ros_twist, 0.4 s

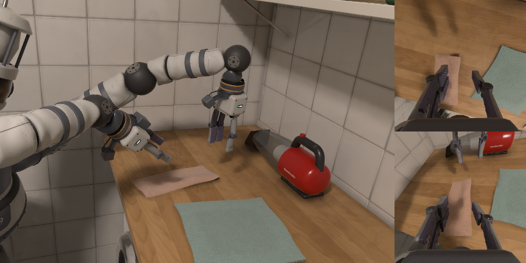R 350 286 1029, 25 75 -62, 85 -48 -23, 48. L 466 427 1034, -7 4 -100, 87 -49 -8, 49. Camera 753 -430 1428, -36 85 -38, 90 42 8

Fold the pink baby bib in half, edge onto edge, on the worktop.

finished: true
